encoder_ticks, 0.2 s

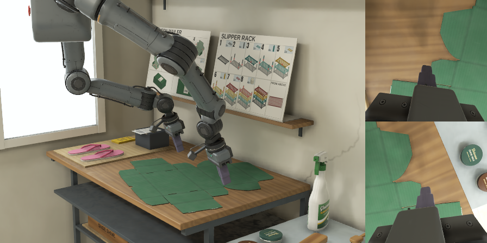R joints 58 17 -111 61 -34 -23 121, 528 -120 62, 30 5 -95, 16 -99 0, 0. L joints -4 8 2 81 -10 -60 18, 458 312 62, 30 5 -95, 16 -99 0, 0. Torso joints 683. Base. Camera -10 -1869 695, 21 95 -23, 98 -22 0
2711,2238,786,2738,1664,1791,3428,0,2007,2135,2070,2971,1936,1370,2256,0,683,0,0,2048

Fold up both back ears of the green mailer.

2689,2218,783,2690,1684,1805,3411,0,2017,2137,2058,2930,1948,1401,2253,0,683,0,0,2048
